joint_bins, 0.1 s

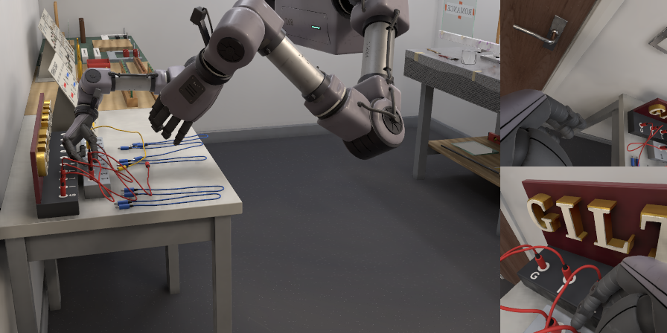R joints 24 26 69 64 -77 -1, 546 -339 79, -25 63 -73, 97 11 -23, 6, tips 15 32 125, 22 61 125, 5 43 74, -11 40 66, -27 37 59. L joints 29 38 112 84 -100 69, 498 250 369, -33 -83 -46, -84 3 55, 96, tips 15 12 123, 26 -105 124, 5 -106 125, -16 -106 122, -40 -102 103. Torso joints 586. Base. Camera 905 1316 648, -43 -84 -34, -89 46 0

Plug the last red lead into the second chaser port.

128 128 128 128 128 128 4 128 130 128 128 126 128 128 128 128 128 128 128 128 128 128 128 128 128 128 128 128 255 128 128 128 128 128 128 128 128 128 128 128 128 128 128 128 128 128 128 128
